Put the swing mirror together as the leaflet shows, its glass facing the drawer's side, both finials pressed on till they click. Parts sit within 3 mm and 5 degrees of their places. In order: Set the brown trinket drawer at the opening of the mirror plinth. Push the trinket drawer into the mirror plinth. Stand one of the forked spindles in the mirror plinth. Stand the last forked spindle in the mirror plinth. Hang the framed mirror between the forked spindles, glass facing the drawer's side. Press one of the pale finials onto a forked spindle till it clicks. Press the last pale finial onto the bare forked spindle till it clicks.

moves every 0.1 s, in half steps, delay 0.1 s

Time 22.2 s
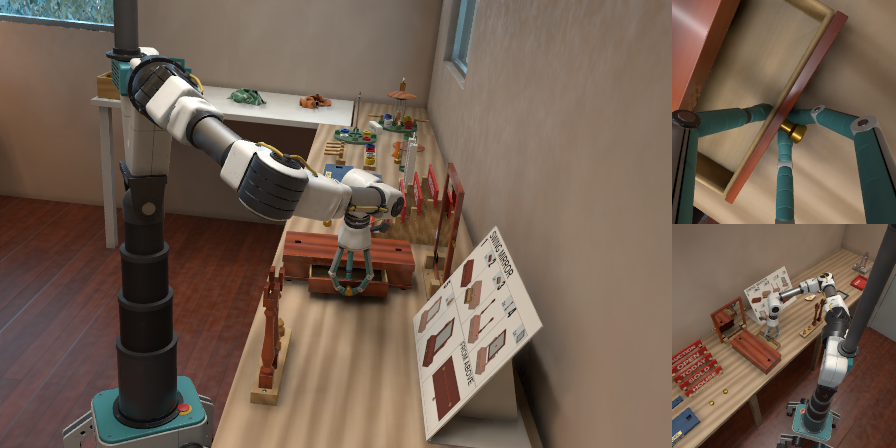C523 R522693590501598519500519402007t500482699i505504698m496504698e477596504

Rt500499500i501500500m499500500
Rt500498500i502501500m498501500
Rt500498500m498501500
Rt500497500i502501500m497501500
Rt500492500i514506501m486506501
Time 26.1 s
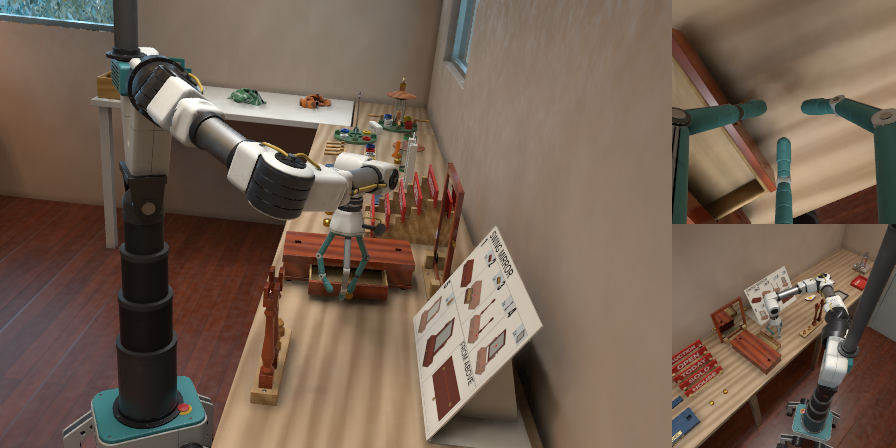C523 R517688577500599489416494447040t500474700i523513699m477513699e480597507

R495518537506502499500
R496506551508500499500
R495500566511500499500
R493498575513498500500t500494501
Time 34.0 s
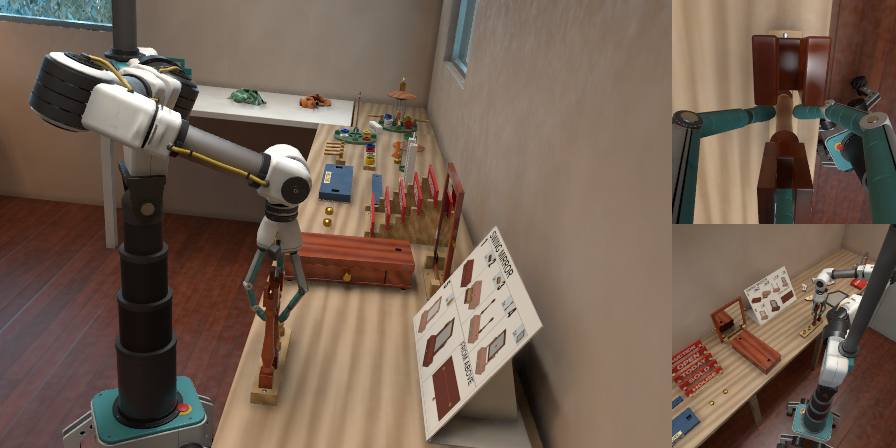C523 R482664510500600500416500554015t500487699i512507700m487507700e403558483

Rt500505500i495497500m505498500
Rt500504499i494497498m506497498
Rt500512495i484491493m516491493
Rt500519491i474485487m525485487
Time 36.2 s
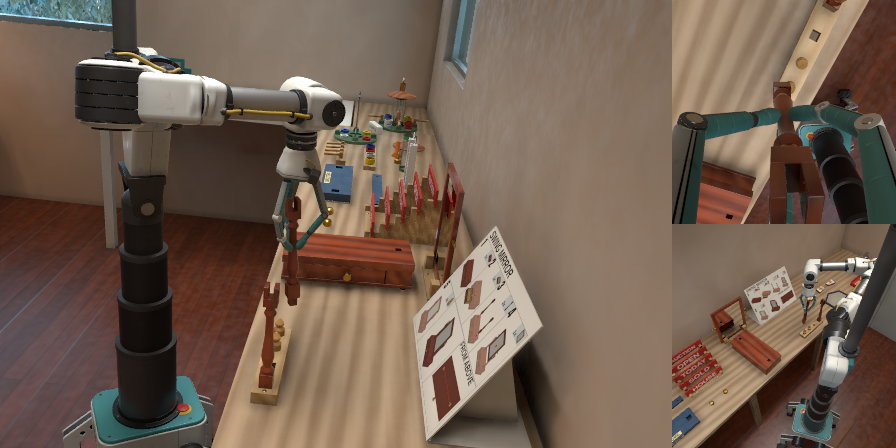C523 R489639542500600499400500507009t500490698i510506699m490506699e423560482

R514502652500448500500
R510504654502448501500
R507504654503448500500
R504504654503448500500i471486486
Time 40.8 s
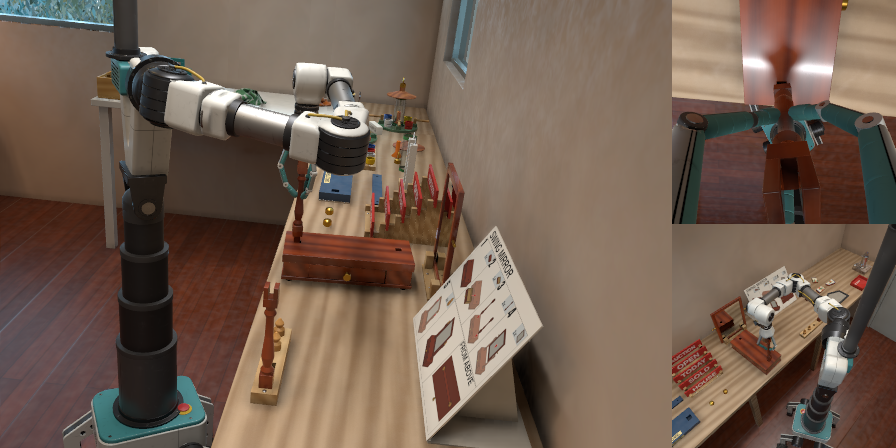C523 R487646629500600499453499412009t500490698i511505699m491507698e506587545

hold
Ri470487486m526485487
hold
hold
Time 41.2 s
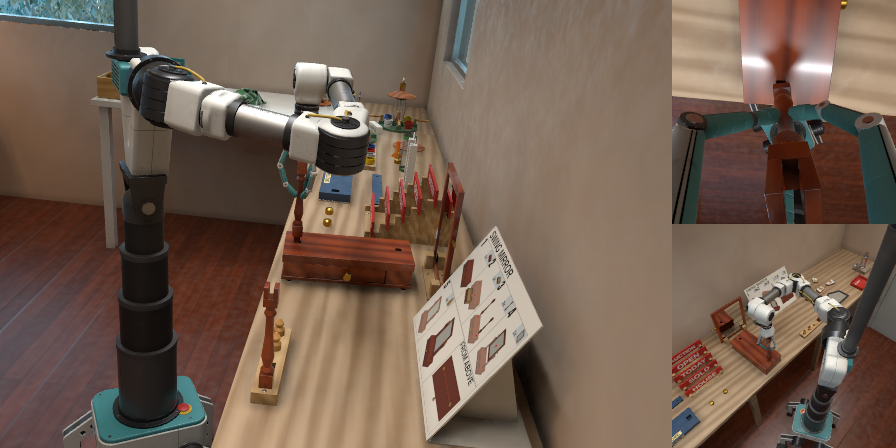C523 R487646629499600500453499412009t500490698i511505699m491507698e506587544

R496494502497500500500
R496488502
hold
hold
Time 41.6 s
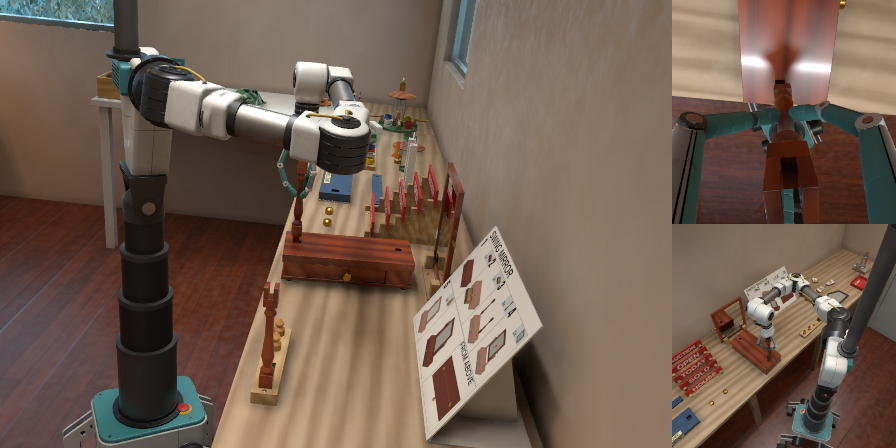C523 R487645629499600499453498412009t500490698i511505699m491506698e506587545

Ri469488485m526484487
hold
hold
R499498502500502500500
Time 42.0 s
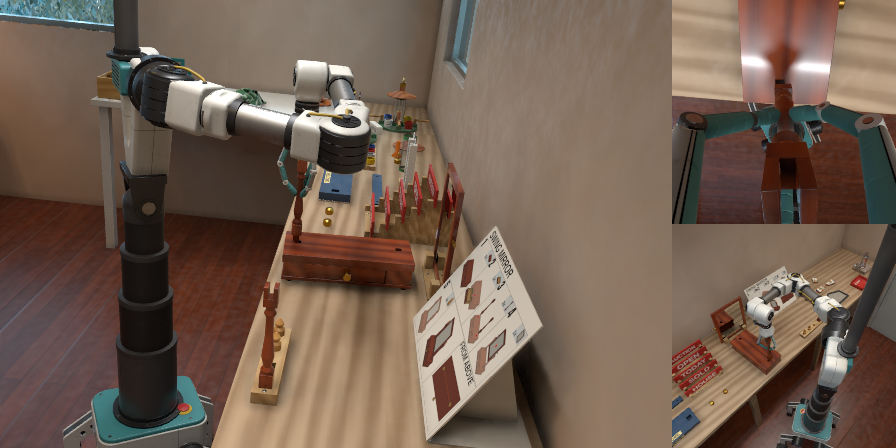C523 R487645629499600498453498412009t500490698i510506699m490506699e506587545

R503498505498508499500
R506500508497514500500
R507500511497516500500i471486485m528486486
R505500509
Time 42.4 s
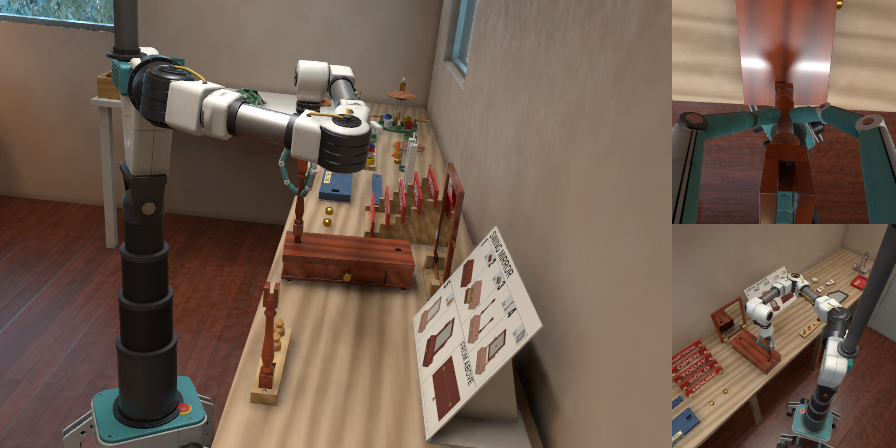C523 R488645630499600497448497415009t500490698i509507698m489505699e507587546

R501498506500508500500
R499500502500504500500i472485486
R497504500
R497508500
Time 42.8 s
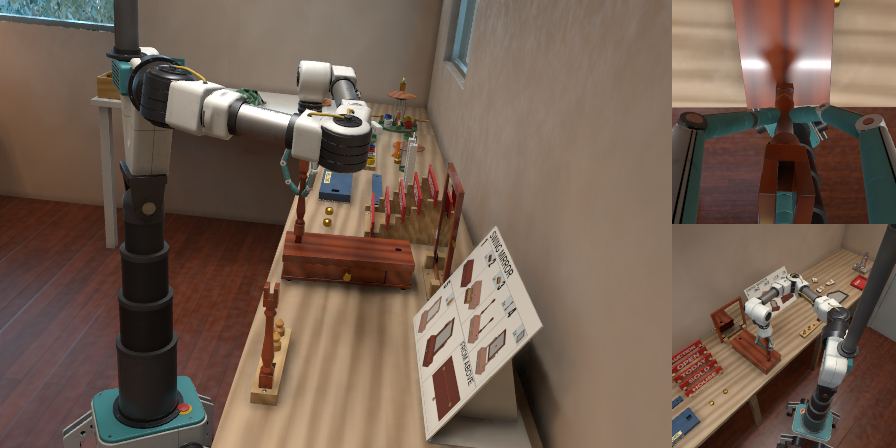C523 R489646630499600497445497417009t500490698i510506698m489505699e507587547

R497510503
R496510502
R497498500
hold
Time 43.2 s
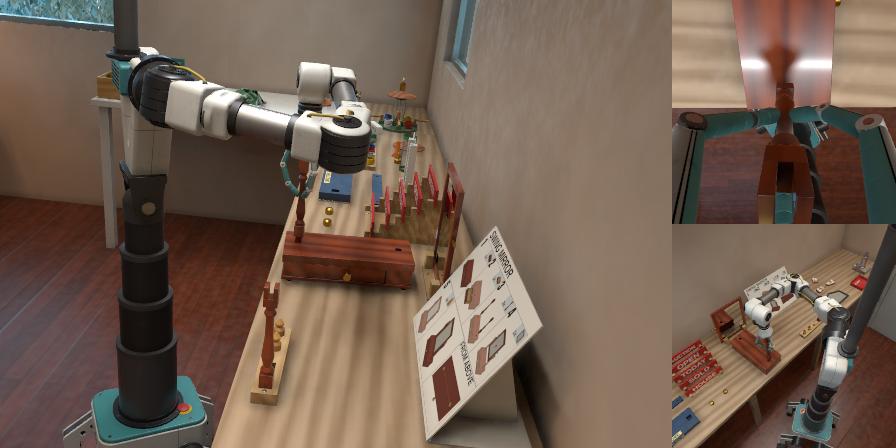C523 R489646630499600497445497417009t500490698i510506698m489505699e507588547

R500498500i472484486m529487486
hold
hold
hold
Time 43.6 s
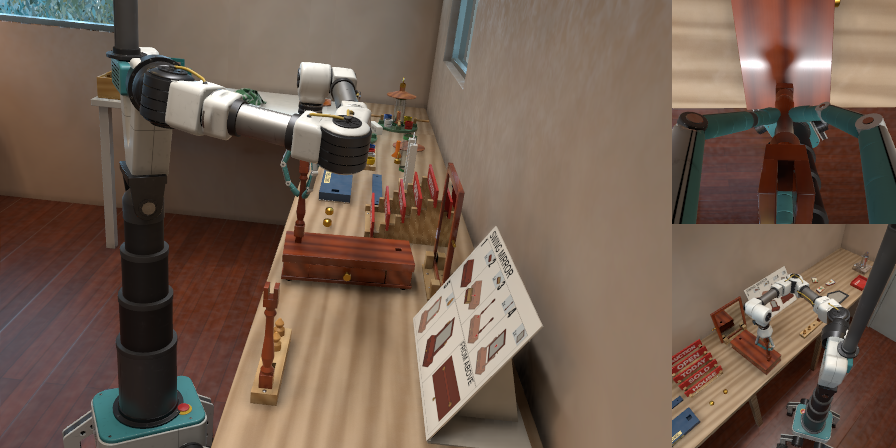C523 R489646630499600497445497417009t500490698i510506698m490506699e507588547

R499494502
R499488502
hold
hold
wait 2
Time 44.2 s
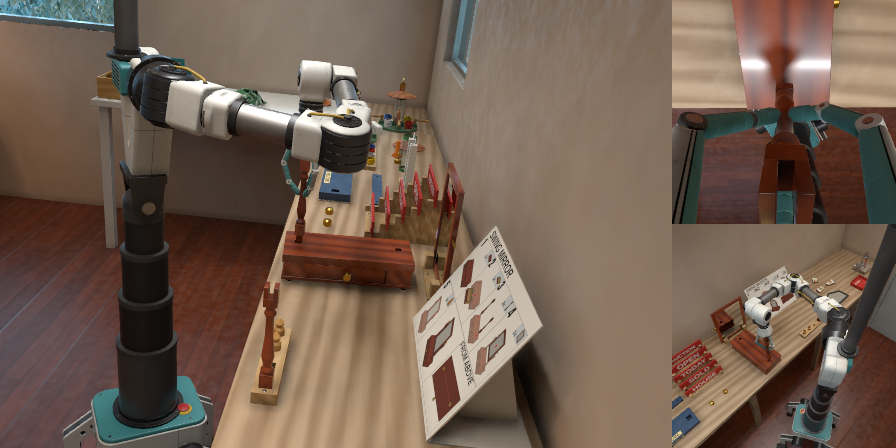C523 R489645630499600497445497417009t500490698i510506698m490506699e507587547

hold
R495498503500496500500
R491498505500490500500
R488500508500484500500
R488500508500486500500
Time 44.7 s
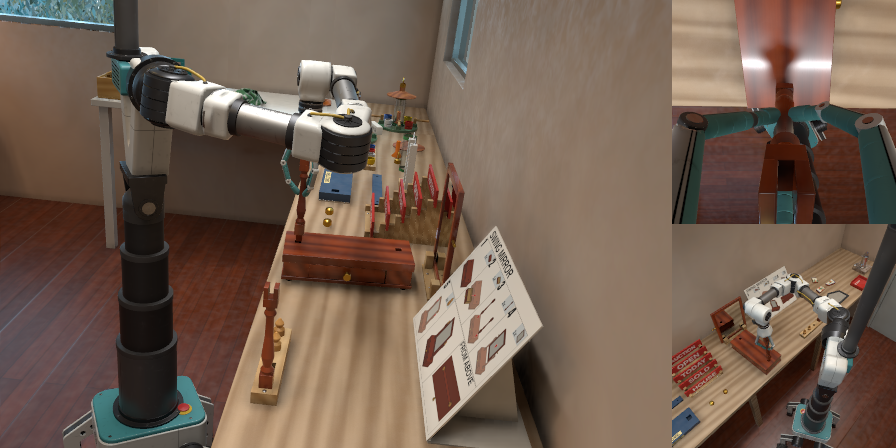C523 R489645631499600497448497414009t500490698i510506698m490506699e507587548

R492500506500490500500
R495500503
R496504502
R496506502
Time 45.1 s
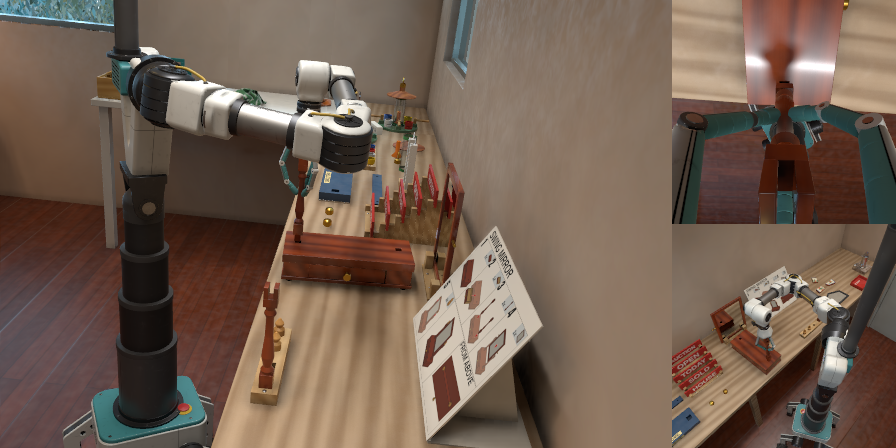C523 R488646631499600497452497412009t500490698i510506698m490506699e507588548

R496510502
R497510500
R497498500
R497498503
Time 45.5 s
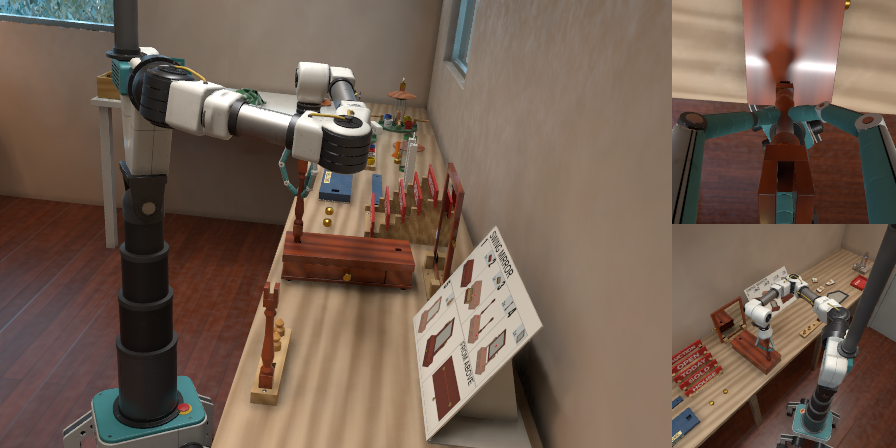C523 R488646631499600497452497412009t500490698i510505698m490506698e507588548

R497498503i471486486m529487486
R497498503
hold
hold
R496494502
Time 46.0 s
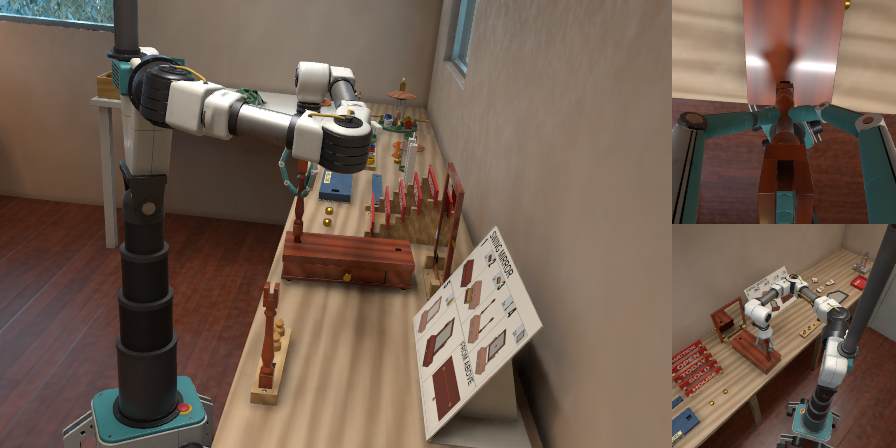C523 R488646631499600497452497412009t500490698i510506698m490506699e507588548

R496488502
hold
hold
hold
hold
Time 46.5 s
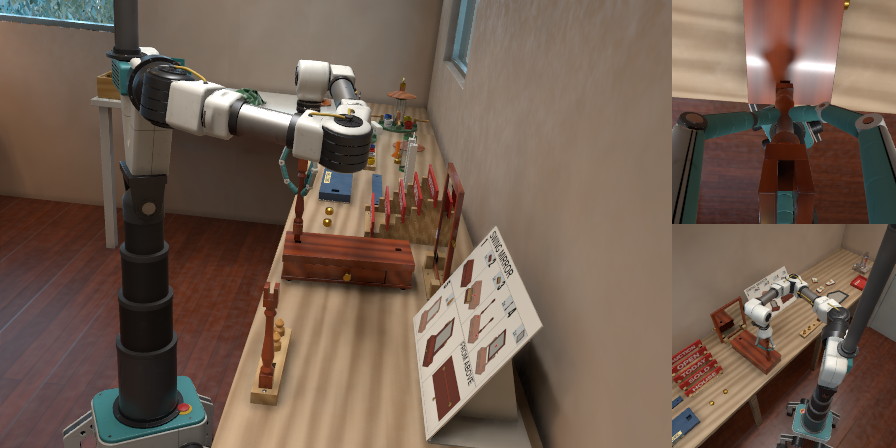C523 R488645631499600497452497412009t500490698i510506699m490506699e507587549

R499498502
R500498500
R503500500
R503504500
R500506500
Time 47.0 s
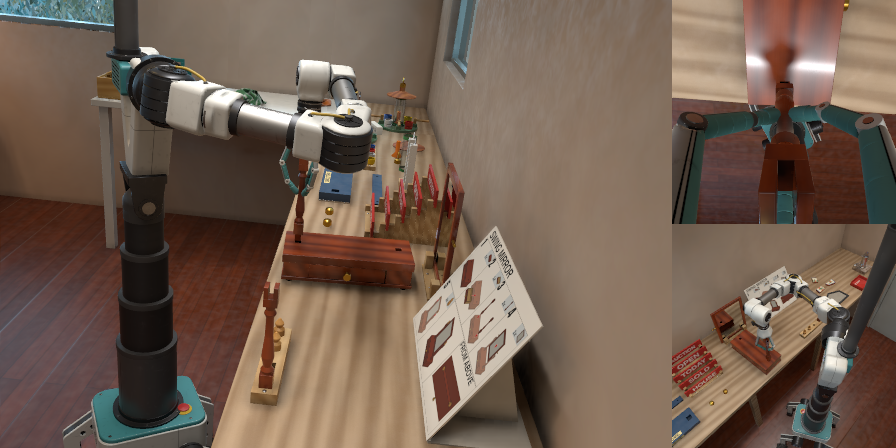C523 R488645631499600497452497412009t500490698i510506699m490506699e507588548

R499508502
R496510502
R496510499501500498500
R496512499
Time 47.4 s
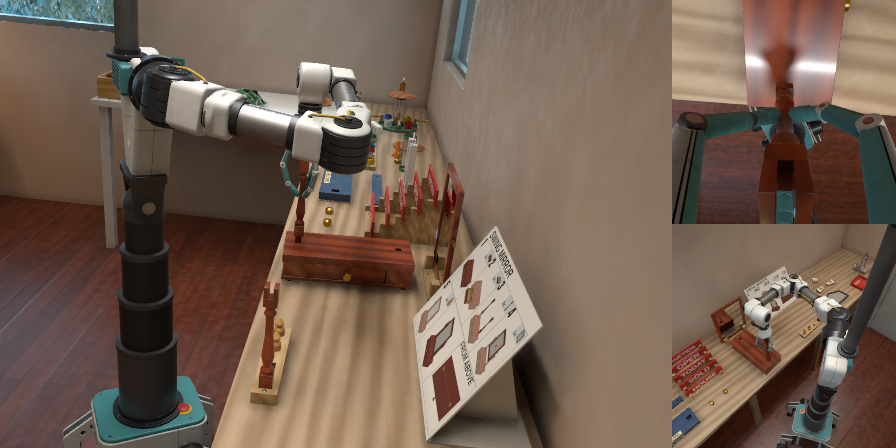C523 R489647631499600497452497412009t500490698i510506699m490506699e507588548

R495512496503500497500
R495512496
R495512496503500500500
R497512497503500500500
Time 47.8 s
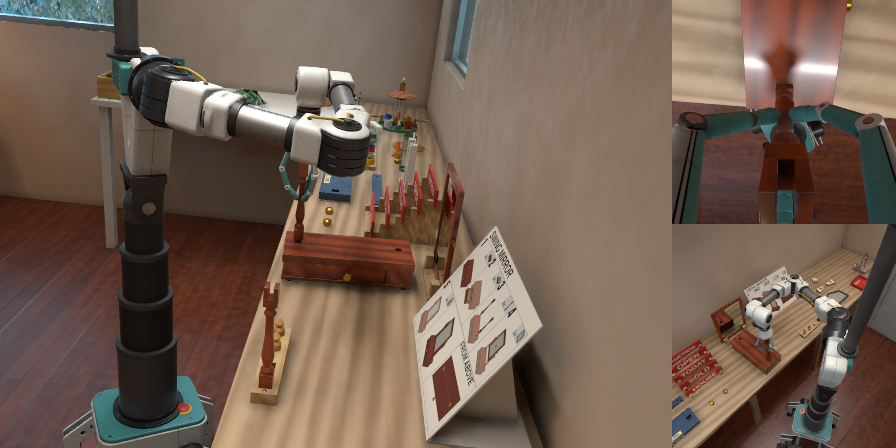C523 R488649631500600499452499412009t500490698i510506699m490506699e506589546

R496512499
R497510500
R496508502
R496506502
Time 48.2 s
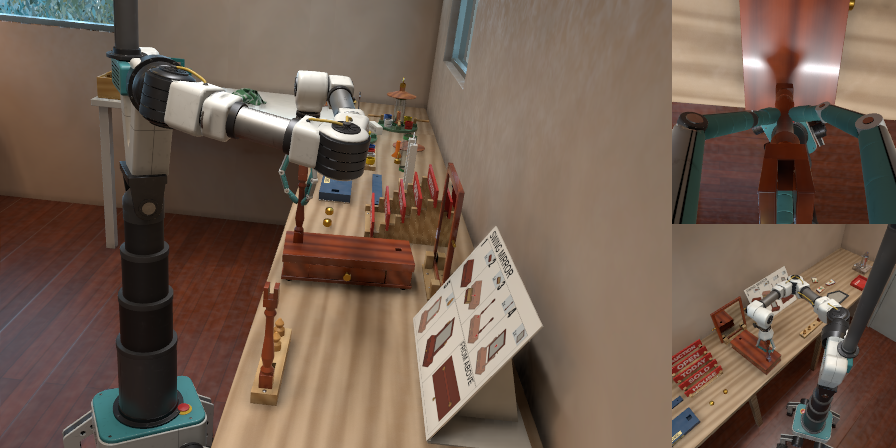C523 R488651630500600500452500412009t500490698i510506698m490506699e506590545

R497498500
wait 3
R496498502
hold
Rt500512496i478489490m523490490
Rt500504499i492496497m508497497
Rt500499500i501500500m499500500
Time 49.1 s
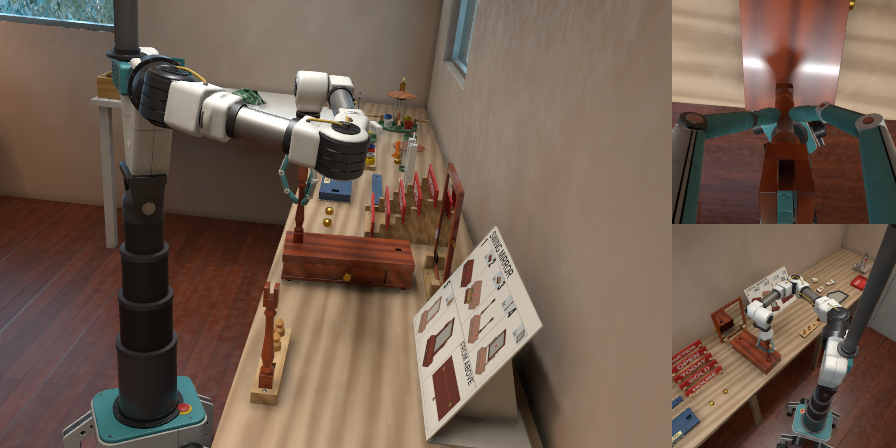C523 R488651630500600500452499412010t500489698i510506699m490506699e506590545

Rt500499500i501501500m499500500
Rt500498500i501501500m499501500
Rt500498500i501501500m499501500
Rt500494500i504503500m495503500
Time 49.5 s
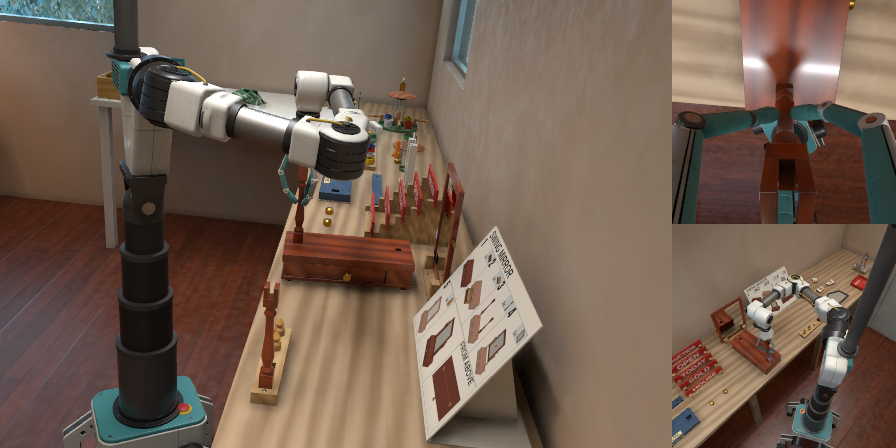C523 R488651630500600500452499412015t500487699i513507699m488507699e506590545

Rt500492500i506503500m493504500
hold
Rt500496501
hold
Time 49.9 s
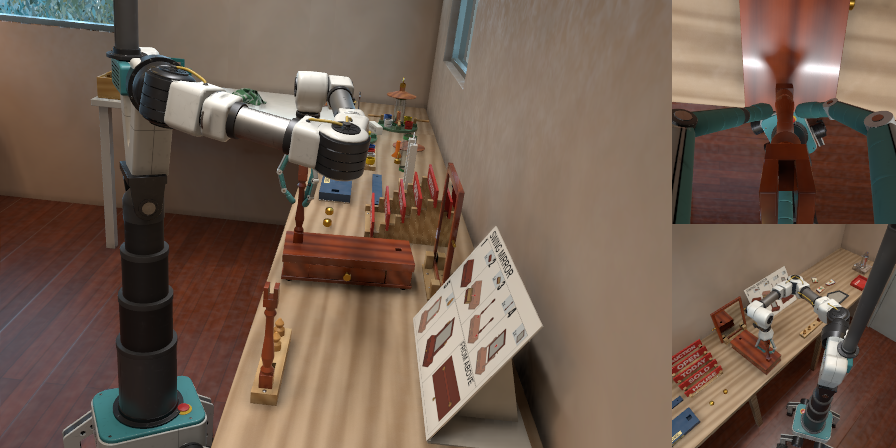C523 R488651630500600500452499412029t500479699i518510699m481511699e506590545

hold
R497478500t500493500i506504500m495503500
R497456500t500491500i509505501m492504501
R496438502t500492500
R496428502i504502500m496502500
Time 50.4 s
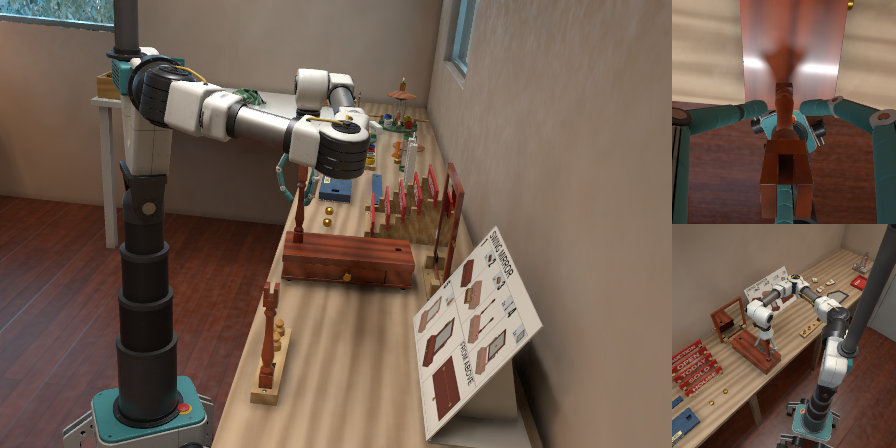C523 R488648630500600500452500412045t500471700i525514700m475514700e506588546

R496422502
R499418502e503450497
R497416500e501434498
R497412500e497424495
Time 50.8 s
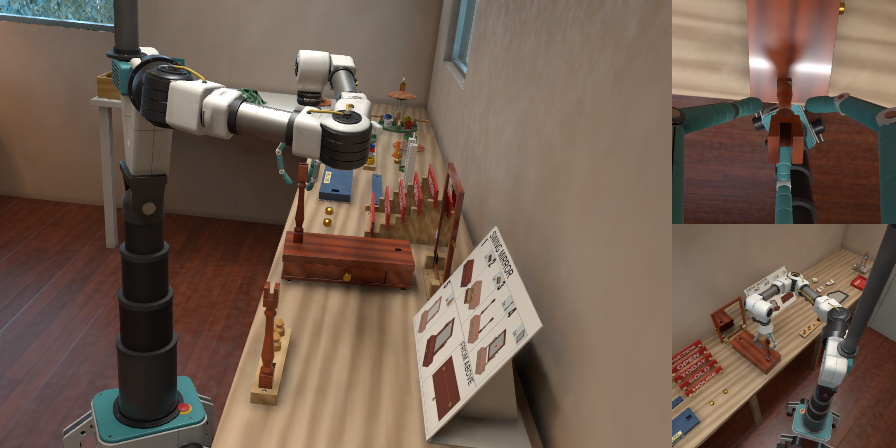C523 R488636630500600500452500412049t500469700i527516699m473515699e507581547

R497414500e495424491
R497420495e492438488
R495436475e486458467
R495454449500498500500
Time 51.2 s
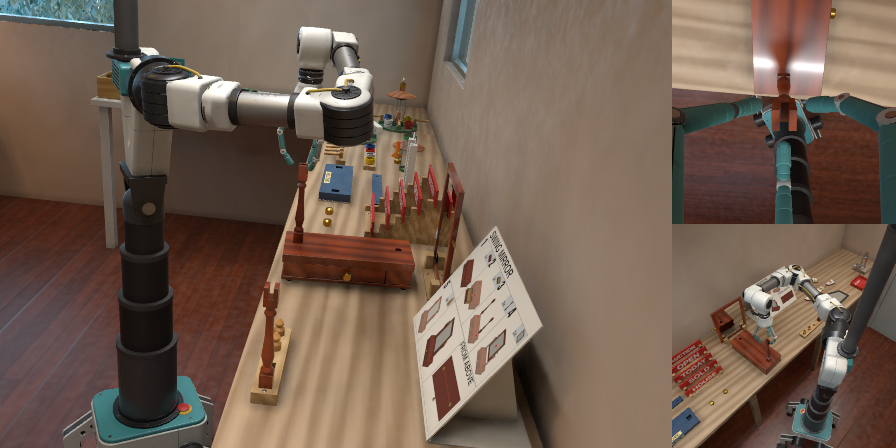C523 R488623630500600500452500412049t500469700i527516699m473515699e506570546

R496472414
R496484382500496500500
R496496361
R494506354500496500500
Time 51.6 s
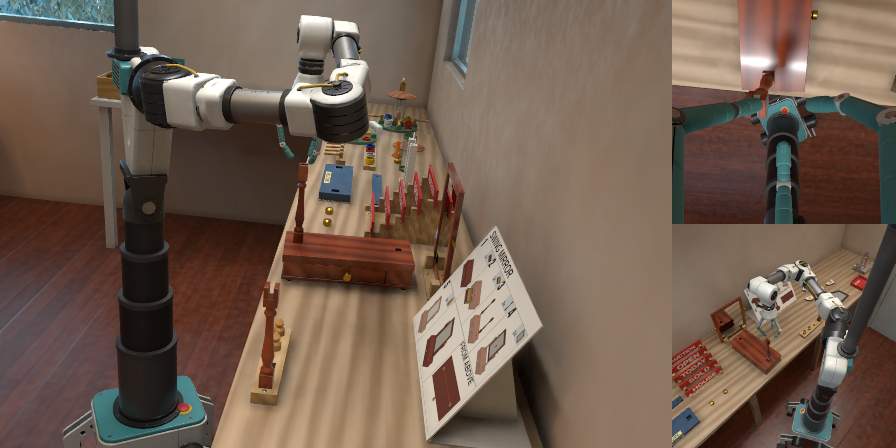C523 R488618616500600500454500411049t500469700i527516699m473515699e499571529

R495512353
R495518353497496500500
R497520354497496500500
R497522354497494500500
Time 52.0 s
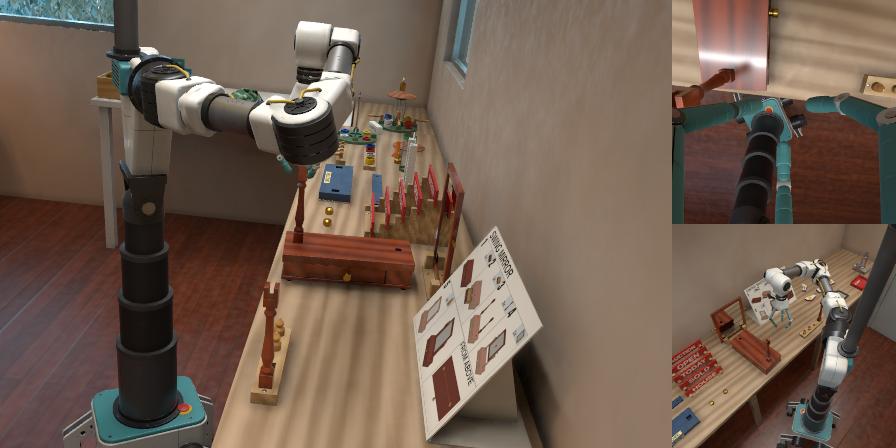C523 R488621592500600501455500411050t500469700i527516699m473515699e481575506

R497524354498494499500
R497524354498494499500
R494526354498494499500
R495524356500494500500e319506430
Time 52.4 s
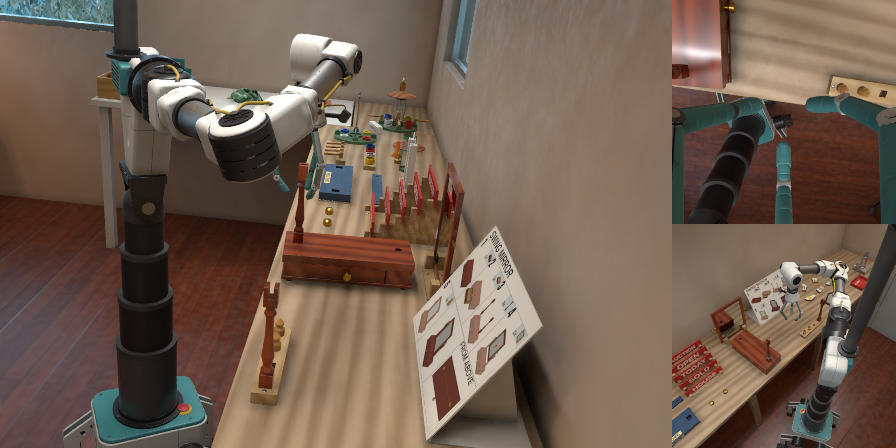C523 R489625569500600500458500409050t500469700i527516699m473515699e455576488

R494524354500494500500e322510445
R491522355500494500500e326506459
R487522354498492499500e332490474
R482518352498492499500
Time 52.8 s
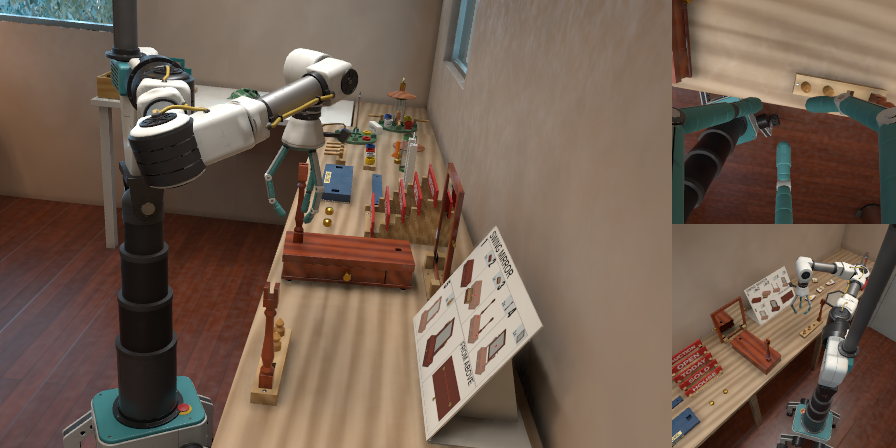C523 R488629546500600501461501408050t500469700i527516699m473515699e428577481

R480514353e350478495
R478510351498494499500
R477508353498494499500
R475506355498494499500
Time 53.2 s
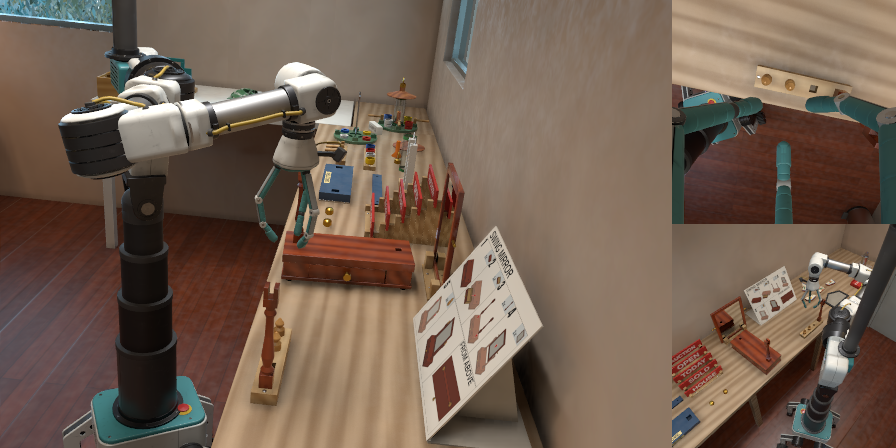C523 R485632522500600501464501407050t500469700i527516699m473515699e406574480

R473506363498494499500
R475508377e436506512
R479512407499494502500e460510508
R486518436
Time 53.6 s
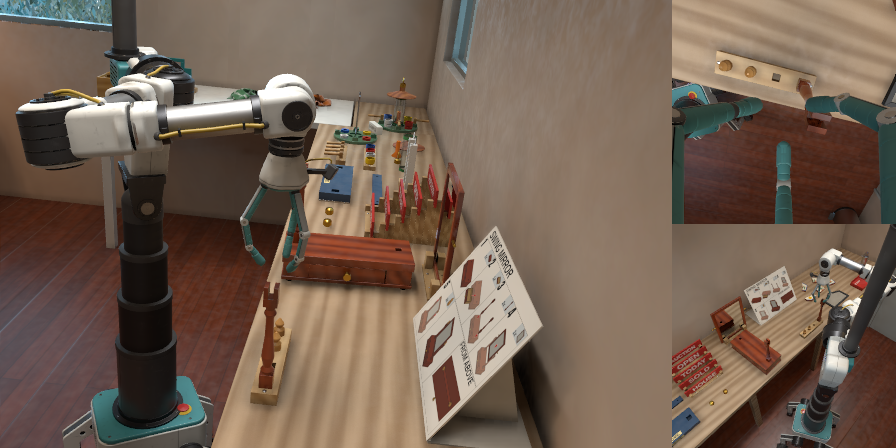C523 R481633500500600501467501406050t500469700i527516699m473515699e394574482

R493536465
R496552486
R500566497498500499500
R499574502e494520501
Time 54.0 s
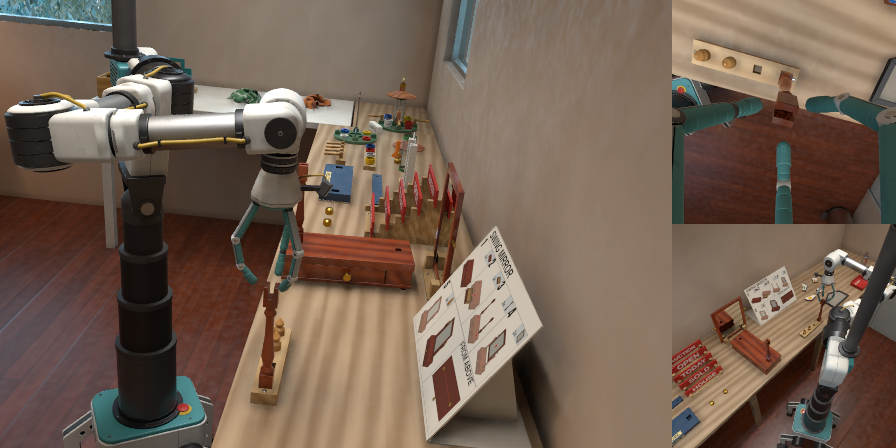C523 R480639494500600501469500405050t500469700i527516699m473515699e391576483

R500572503e500520500
R500566503e503520500
R502544504e501516498
hold
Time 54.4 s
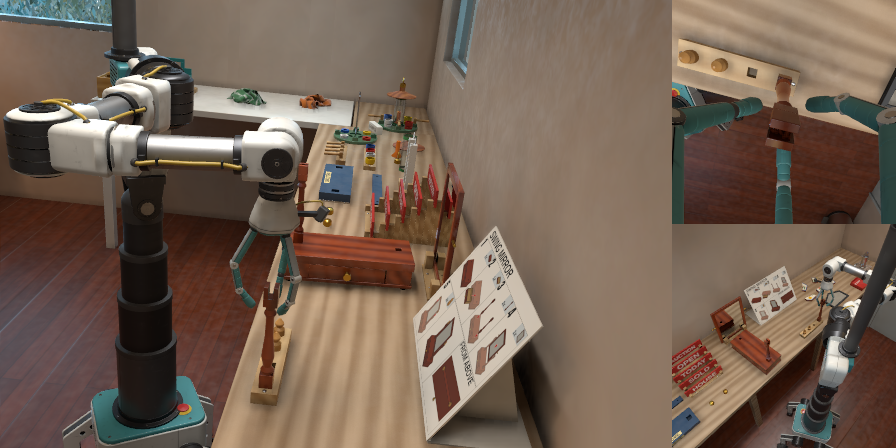C523 R480651494500600500469500405050t500469700i527516699m473515699e391579483

hold
R499502504
hold
hold
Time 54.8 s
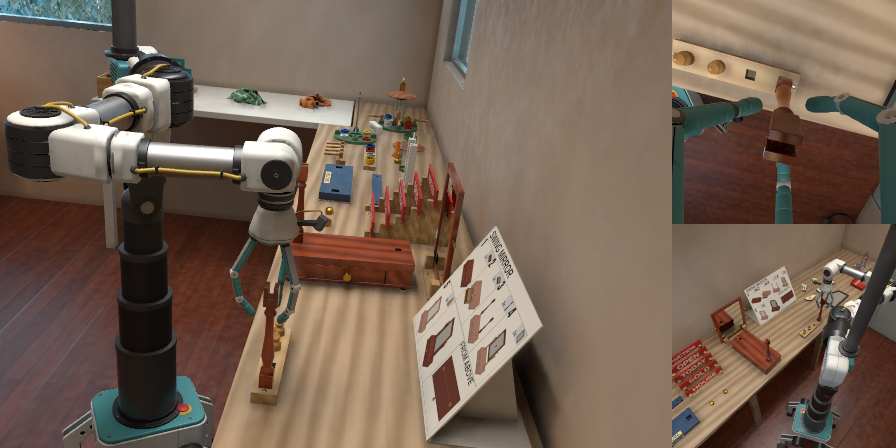C523 R480653494500600500469500405050t500469700i527516699m473515699e391579483

hold
hold
R503496503
R505496504
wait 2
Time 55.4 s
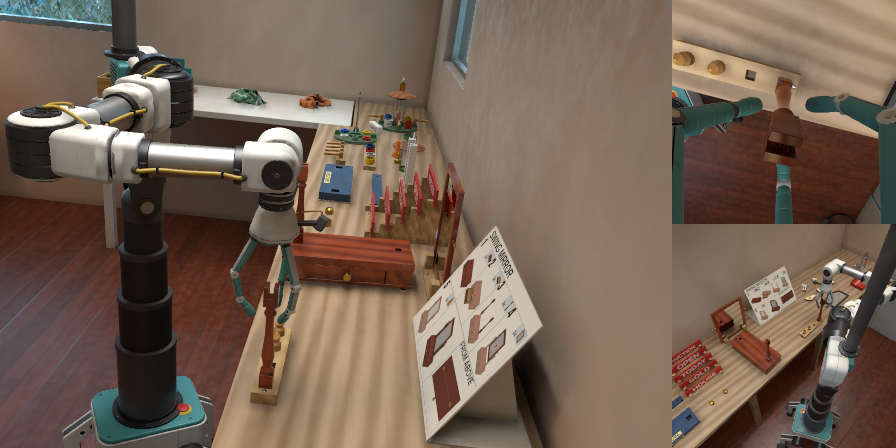C523 R480653494500600500469500405050t500469700i527516699m473515699e391579483

R500498503
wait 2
R500512503t500506500i495498500m505498500
R499526504t500511500i491495500m509495500
R499546504t500512500i490494500m510494500
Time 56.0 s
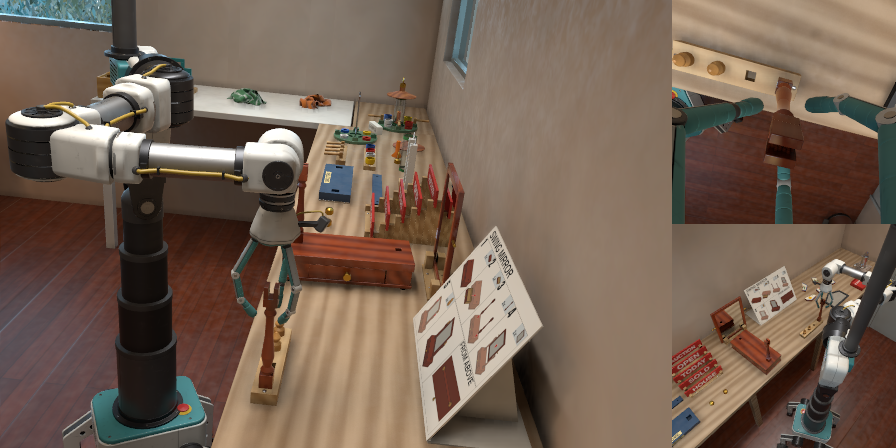C523 R480655494500600500469500405040t500474700i523514699m477514699e391579483

R500556503t500501500i499499500m501499500e507516498
R500552503t500507498i492495498m509495498e507516498
R500540503t500503500i498499500m502499500e507514498
R500524503i497498500m503498500e505508497
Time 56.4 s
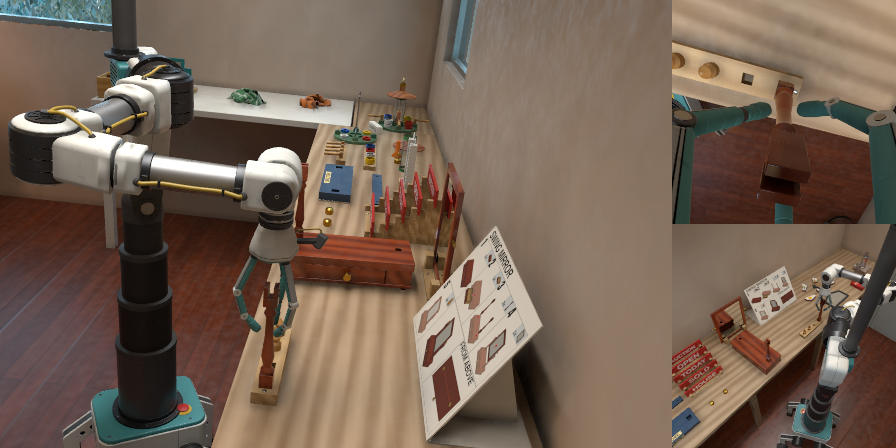C523 R480663494500600500469500405021t500483698i515509698m485508698e392581483

Rt500502499i496498499m504498499e504504498
Rt500512496i485491495m515491495
Rt500501500i499499500m501499500
Rt500505499i494497498m506497498
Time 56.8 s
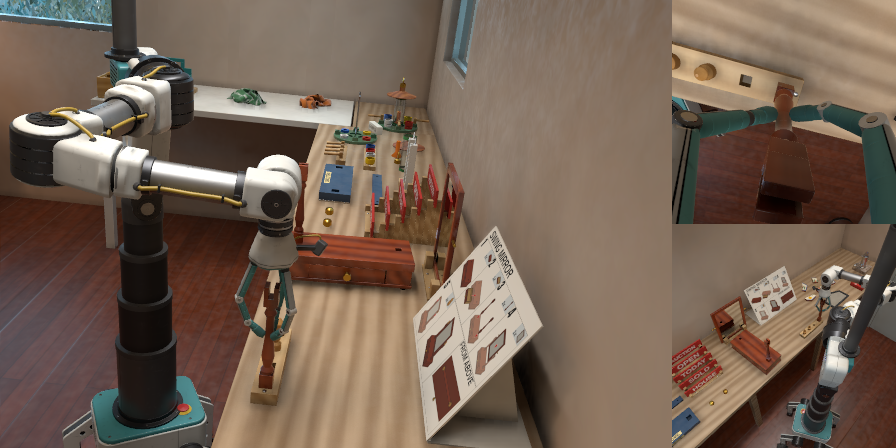C523 R480665494500600500469500405012t500487698i511506698m489506698e392581483

Rt500495502i504503502m495503502
Ri504503502m495503502
Rt500494502i505503503
Rt500502501i499499501m501500501
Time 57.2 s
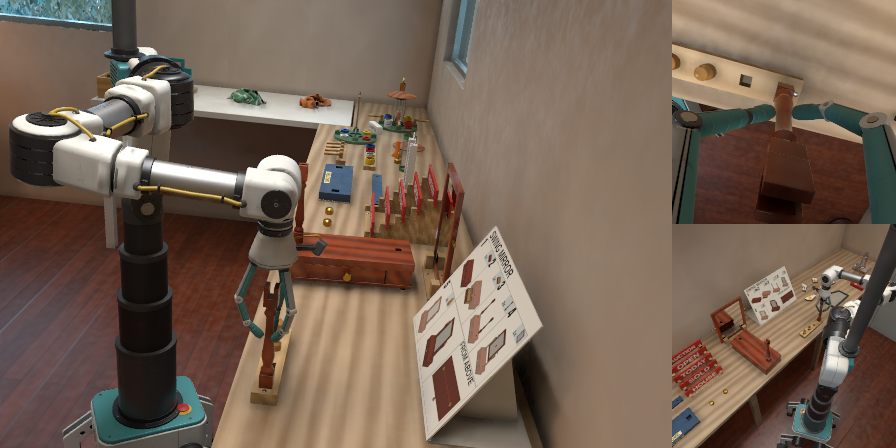C523 R480665494500600500469500405022t500482700i515509700m485509700e392581483

Rt500506500i495497500m505497500
Rt500507499i494496499
Rt500507499i494497499m505497499
Rt500502499i498499499m501499499
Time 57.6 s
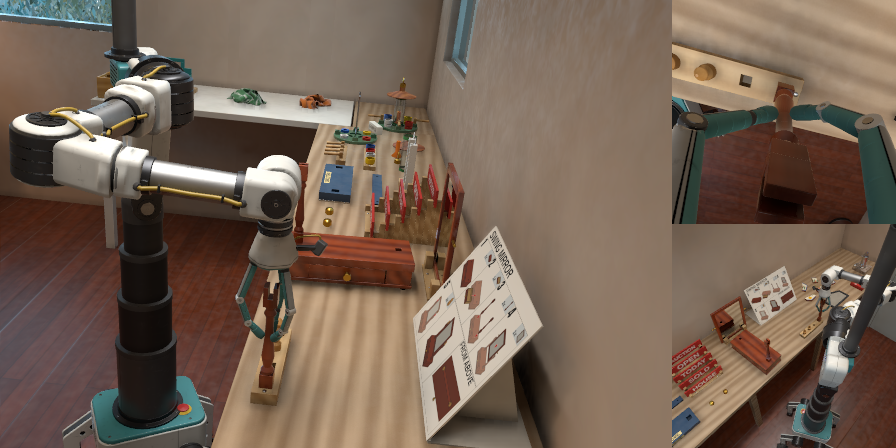C523 R480665494500600500469500405013t500487700i511507700m488507700e392581483

Rt500509496i489493495m511493495
Rt500516493i479487490m522488490
Rt500522491i472483486m529484486
hold
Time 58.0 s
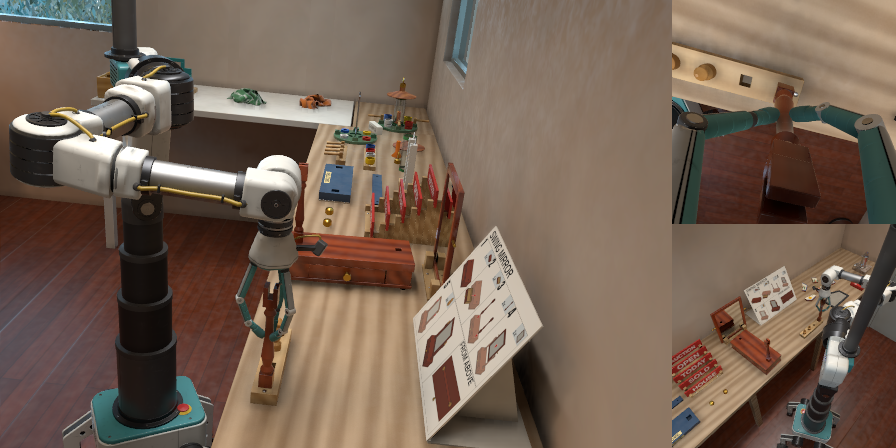C523 R480665494500600500469500405010t500489698i510507699m490506699e392581483

hold
R500482503i472483486m527485487
R500466503
R499452504e503496500
R501450508
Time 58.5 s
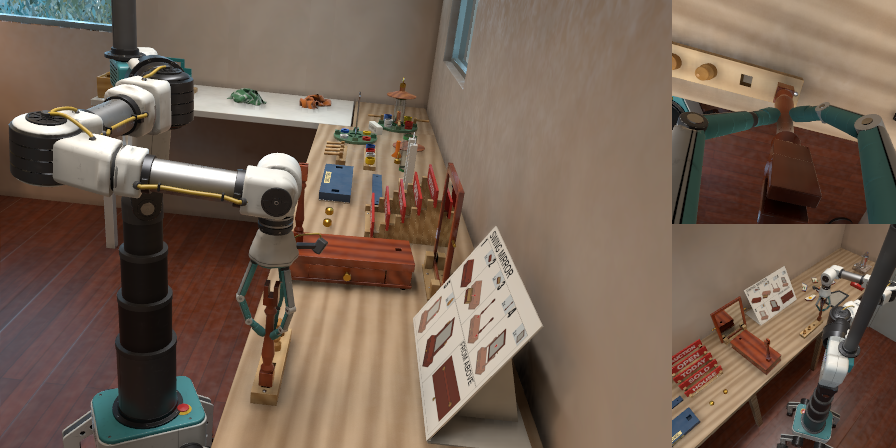C523 R480662494500600500469500405010t500490698i510506699m490506699e391580483

R511456525
R524464543
R541470573
R553474596e585502485
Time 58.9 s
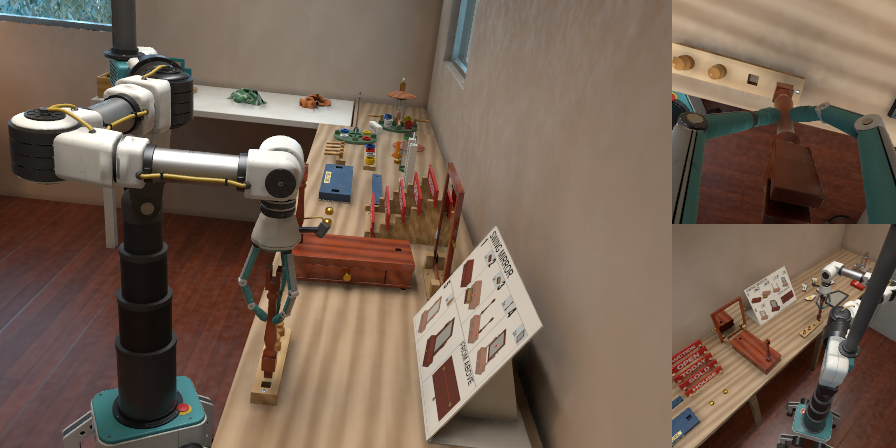C523 R482655498501600500469500405009t500490698i510507699m490506699e395579482

R563474615499502502500e608502486
R568474624500506500500e621506489
R570474629500512500500
R570474631500520500500
